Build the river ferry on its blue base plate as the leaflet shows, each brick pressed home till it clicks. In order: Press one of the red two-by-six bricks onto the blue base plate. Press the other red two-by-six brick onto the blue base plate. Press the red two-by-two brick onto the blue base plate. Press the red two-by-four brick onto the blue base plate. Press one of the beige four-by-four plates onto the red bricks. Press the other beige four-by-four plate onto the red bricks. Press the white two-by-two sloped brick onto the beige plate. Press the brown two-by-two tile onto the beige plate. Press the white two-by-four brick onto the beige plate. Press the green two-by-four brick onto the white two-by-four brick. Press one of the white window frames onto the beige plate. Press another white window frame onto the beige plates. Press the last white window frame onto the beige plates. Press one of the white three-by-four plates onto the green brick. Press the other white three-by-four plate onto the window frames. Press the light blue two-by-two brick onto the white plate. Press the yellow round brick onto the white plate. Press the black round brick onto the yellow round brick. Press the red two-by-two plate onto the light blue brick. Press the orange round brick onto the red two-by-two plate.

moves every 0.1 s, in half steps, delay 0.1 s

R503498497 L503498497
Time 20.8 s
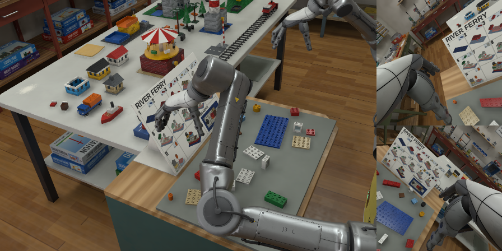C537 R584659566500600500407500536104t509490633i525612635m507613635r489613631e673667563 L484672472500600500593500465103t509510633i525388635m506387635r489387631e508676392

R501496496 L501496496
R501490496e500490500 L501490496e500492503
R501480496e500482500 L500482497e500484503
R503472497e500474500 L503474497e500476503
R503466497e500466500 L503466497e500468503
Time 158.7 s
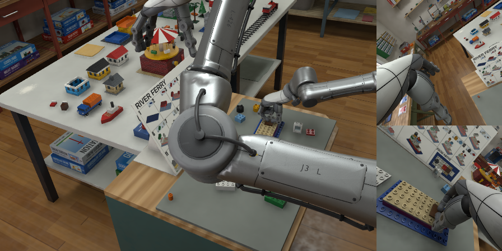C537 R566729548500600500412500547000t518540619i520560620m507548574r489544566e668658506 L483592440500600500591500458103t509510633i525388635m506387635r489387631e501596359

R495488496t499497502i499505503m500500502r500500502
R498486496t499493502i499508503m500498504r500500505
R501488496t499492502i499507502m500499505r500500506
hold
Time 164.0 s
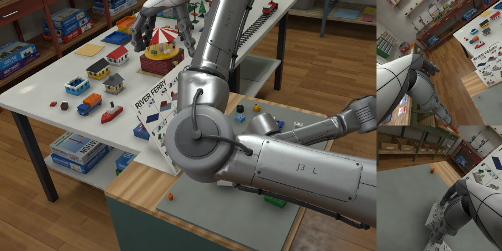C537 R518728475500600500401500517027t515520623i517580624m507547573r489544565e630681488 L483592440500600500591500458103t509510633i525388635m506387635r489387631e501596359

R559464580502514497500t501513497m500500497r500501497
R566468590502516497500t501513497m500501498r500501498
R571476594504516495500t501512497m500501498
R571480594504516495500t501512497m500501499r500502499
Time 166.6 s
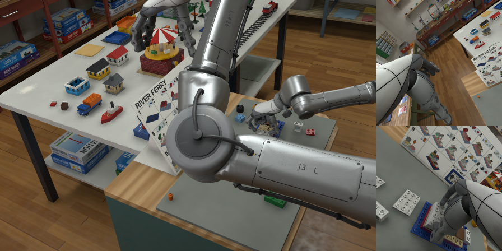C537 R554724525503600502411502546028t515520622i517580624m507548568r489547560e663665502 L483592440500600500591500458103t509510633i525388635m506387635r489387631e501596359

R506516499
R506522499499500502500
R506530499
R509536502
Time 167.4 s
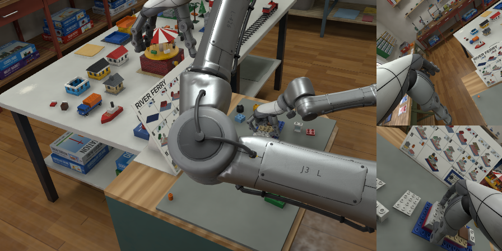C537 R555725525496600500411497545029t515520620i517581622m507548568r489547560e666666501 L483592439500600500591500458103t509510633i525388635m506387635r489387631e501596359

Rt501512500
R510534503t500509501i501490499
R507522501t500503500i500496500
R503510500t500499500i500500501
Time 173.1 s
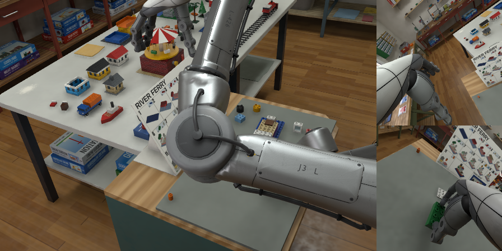C537 R554723464501600500420500560028t515520622i517581623m507548572r489544563e658692469 L483592440500600500591500458103t509510633i525388635m506387635r489387631e501596359

R500462620501490496500t501512497m500500497r500501498e506446586
R501466625502490497500t501512498m500501498e510440584
R499470627502490497500t501512498m500501498r500502499
R499476627502490497500t501512498
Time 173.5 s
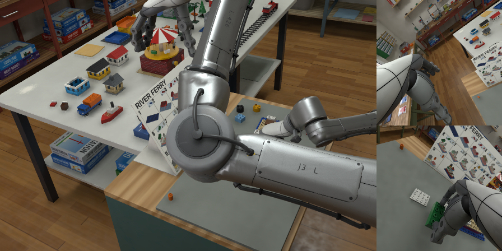C537 R554717489504600501416503554028t515520622i517581623m507548568r489545561e660681487 L483592440500600500591500458103t509510633i525388635m506387635r489387631e501596359

R499482624502490497500t501512497
R501488615502490497500t501512497
R501492602504492498500t501512497
R502498578504494498500t501512498
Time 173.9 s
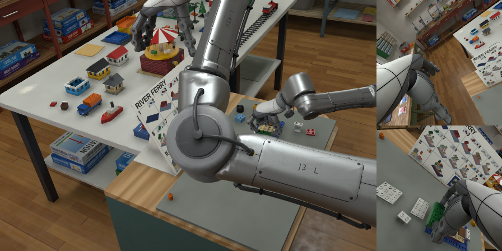C537 R554714515507600503412505548028t515520622i517581623m507549567r489547560e661668500 L483592440500600500591500458103t509510633i525388635m506387635r489387631e501596359

R502504552t501512498
R502510527t501512498
R500512510t501512497
R500508500
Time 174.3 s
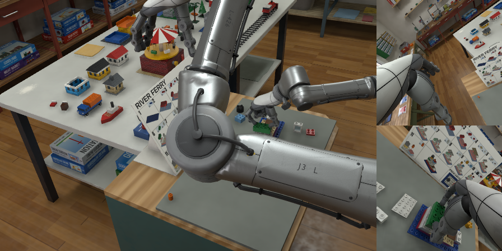C537 R554716525508600504411505546028t515520623i517581623m507549567r489547560e661664504 L483592440500600500591500458103t509510633i525388635m506387635r489387631e501596359

hold
hold
hold
R502504497
R501510496
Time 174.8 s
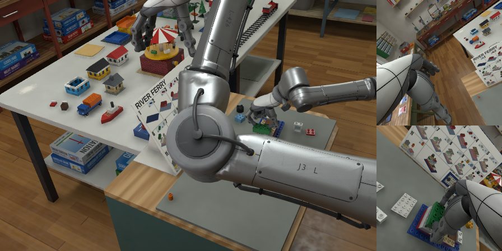C537 R554716525507600504411505546028t515520622i517581623m507549567r489547560e661664504 L483592440500600500591500458103t509510633i525388635m506387635r489387631e501596359

R501510496499498502500
R502504497
R507502501499500502500
R512500501498500503500
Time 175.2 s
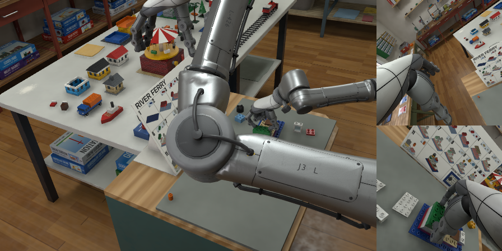C537 R554719525507600503411505545028t515520622i517581623m507549567r489547560e662665503 L483592440500600500591500458103t509510633i525388635m506387635r489387631e501596359

R510502500495500509500
R506504499493500512500
R504510498494500511500
R504514498
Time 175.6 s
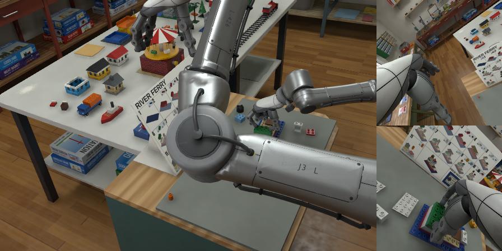C537 R555719526500600500411501545028t515520622i517581623m507549567r489547560e665665502 L483592440500600500591500458103t509510633i525388635m506387635r489387631e501596359

R504522498499500502500
R506528499
R509534502
R512538504t501512499
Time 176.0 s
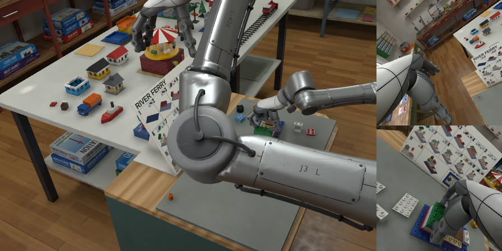C537 R555720526498600499411498545029t515519621i517581622m507549567r489547560e666666501 L483592439500600500591500458103t509510633i525388635m506387635r489387631e501596359

R510538503t501512500
Rt500512500
Rt500512500
Rt500512500
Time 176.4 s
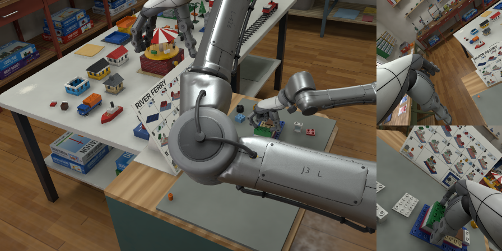C537 R555721526497600499411498545029t515519620i517581621m507549567r489547560e666666501 L483592439500600500591500458103t509510633i525388635m506387635r489387631e501596359

R509534502t500509500i501490499
R507522501t500503500i500497500
R504508498t500500501i500500501
R500498497t500499500i500501502
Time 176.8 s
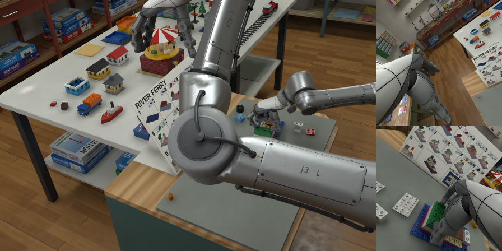C537 R555721526498600499411499545030t515519619i517581621m507549567r489547560e666666501 L483592439500600500591500458103t509510633i525388635m506387635r489387631e501596359

R499490494t500499501
R499488494t500499501i500503503
Rt500498502i500504503
Rt499498503m500499505r500498504
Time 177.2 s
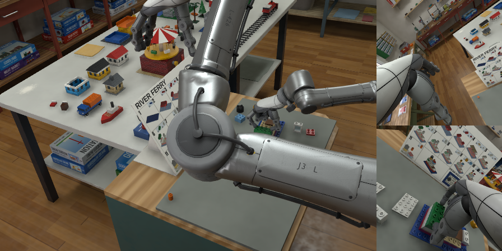C537 R555720526499600498411499545032t514518621i517583624m507549567r489547560e666666501 L483592441500600500591500458103t509510633i525388635m506387635r489387631e501596359

Rt499499504i499501502m500499506r500499506
Ri499501501m500500508r500499506
R501490498m500500507r500499506
R501482498m500500506r500498505
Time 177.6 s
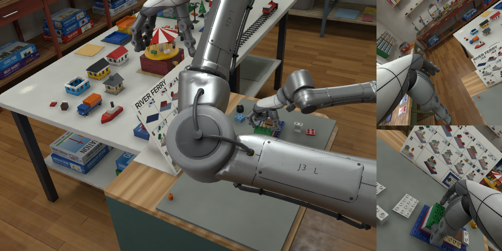C537 R555719525499600499411500545034t514516625i516585626m507548575r489545566e666666501 L483592440500600500591500458103t509510633i525388635m506387635r489387631e501596359

R502476497m500499504
R501476496
R501480496r500500501
R500484497
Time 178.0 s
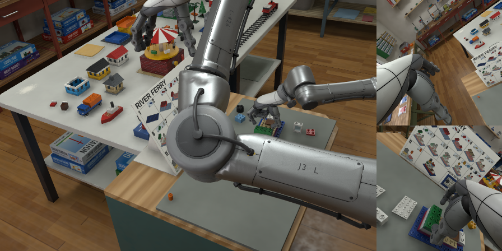C537 R555715525499600499411499545034t514516625i516585626m507547580r489543571e666664503 L483592440500600500591500458103t509510633i525388635m506387635r489387631e501596359

R501490498
R501494498
hold
hold
Rt500499501i500501502m500500501
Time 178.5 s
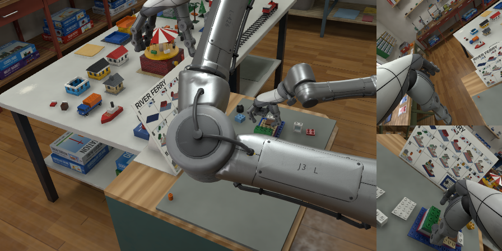C537 R555714526499600499411500545034t514516625i516585626m507547580r489543571e666663503 L483592440500600500591500458103t509510633i525388635m506387635r489387631e501596359

Rt499495505i501508506m499501512
Rt497486509i503517509m498510534
Rt496480507i507519507m499540550
Rt496480503i506515503m500556542
Ri506506501m502548520
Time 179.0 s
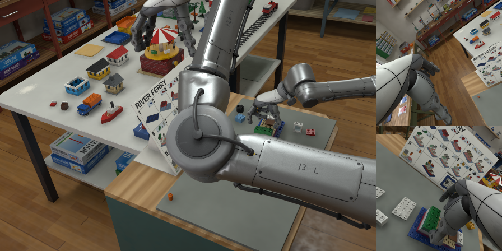C537 R555714525499600499411500545061t511503634i519603635m505557615r489543571e666663503 L483592440500600500591500458103t509510633i525388635m506387635r489387631e501596359

Rt499494499i504505499m502528502
Rm501515499
hold
hold
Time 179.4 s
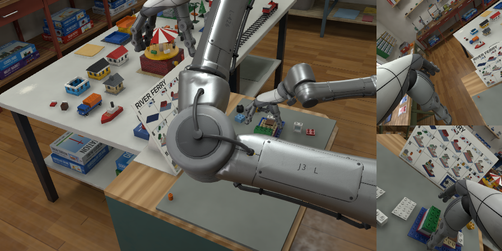C537 R555714525499600499411500545102t509490633i525610636m507608635r489543571e666663503 L483592440500600500591500458103t509510633i525388635m506387635r489387631e501596359

R506498499500496500500t501506501i500500499m500492501e501488508
R509496502500490500500t501509501i500496500m500488501
R513494506500484500500t502511500i500494499m500488500
R519494508500476500500t502510500i500495499m500490500
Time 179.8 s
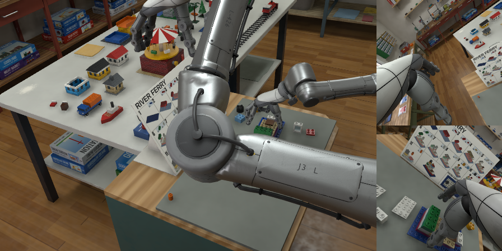C537 R555714526499600499409500542094t510496634i525605637m507605636r489543571e667661505 L483592440500600500591500458103t509510633i525388635m506387635r489387631e501596359

R529494512500466500500t502510500i500497498m500490500
R536494516500456500500t502510500i500496499m500489500
R541494519500448500500t502511500i500493499m500489499
R545494523500444500500t502510500i500491500m500489500
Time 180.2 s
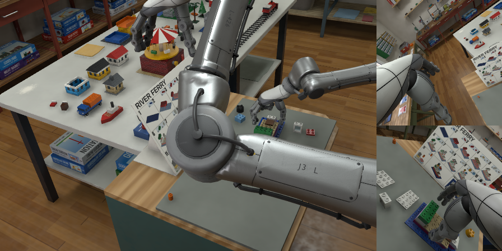C537 R561713529500600499402500520071t512508634i525599636m507592636r489543571e672649510 L483592440500600500591500458103t509510633i525388635m506387635r489387631e501596359

R547492524500442500500t502510500i500490500m500489500
R549492526500442500500t501509500i500489500m500489500e489438524
R547494524500442500500t501509500i500489500m500495500
R547494521500440500500t501509500i500489500m500495500
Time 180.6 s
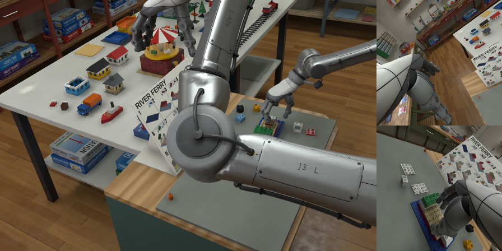C537 R570712534500600500402500479046t514521634i525587635m507578635r489543571e673631518 L483592440500600500591500458103t509510633i525388635m506387635r489387631e500596359

R545496520498440499500t500502500i500489500m500496500
R545498520498440499500t500502500i500495500
R545502520498440499500t500502500i500495500
R545506520498442499500t500504499i500499499m500498499
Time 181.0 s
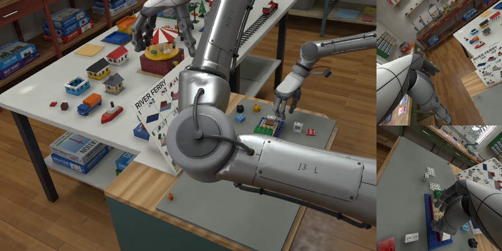C537 R579712539499600500419500441031t515527634i525574635m507572635r489543571e670631518 L483592440500600500591500458103t509510633i525388635m506387635r489387631e500596359

R541510519498446499500t500499500i500499500m499500500
R538514517498454499500t499500500i500499500m500499500
R530516511500464497500t500505499i500497500m500498499r500500499
R521516506501476498500t500500501i500499500m500501500r499500500
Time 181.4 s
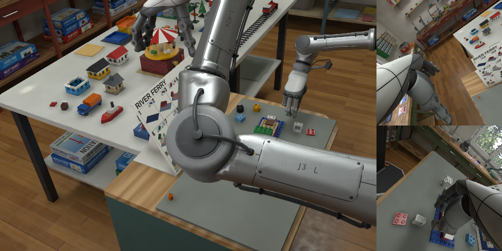C537 R588715544499600499447499415028t515528634i525573635m506572635r489543571e664635519 L483592440500600500591500458103t509510633i525388635m506387635r489387631e500596359

R512516501501486498500t500500501r500500501
R506514499501492498500m500502501r500500501
R502508497
hold
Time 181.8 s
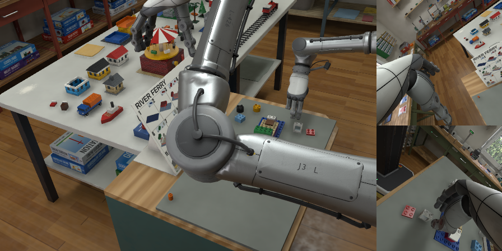C537 R590718545499600500458499409027t515529635i525572635m507572635r489543572e661637519 L483592440500600500591500458103t509510633i525388635m506387635r489387631e500596359

hold
hold
R506502489
R508508483
R509518482
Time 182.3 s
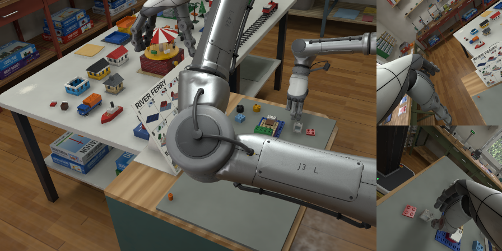C537 R591719545500600500459500409027t515529635i525572635m507572635r489543572e661638518 L483592440500600500591500458103t509510633i525388635m506387635r489387631e500596359

R506524487
R503524490
R502520494
R502514497
